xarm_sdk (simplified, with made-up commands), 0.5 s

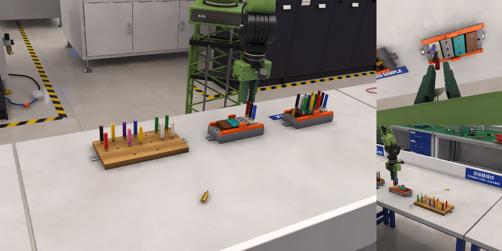R 801 201 96, 0 0 -100, 62 -78 0, 19. Base. Camera 1939 210 583, -87 -15 -46, -20 98 6
arm.set_servo_cartesian([801.2, 201.1, 96.4, 179.9, -0.1, 38.6])
arm.set_gripper_position(156)
base.move(0.0, 0.0, 0.0)

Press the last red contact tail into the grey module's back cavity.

arm.set_servo_cartesian([866.3, 119.4, 111.1, 179.9, -0.2, 38.6])
arm.set_gripper_position(180)
base.move(0.1, -0.1, 0.0)
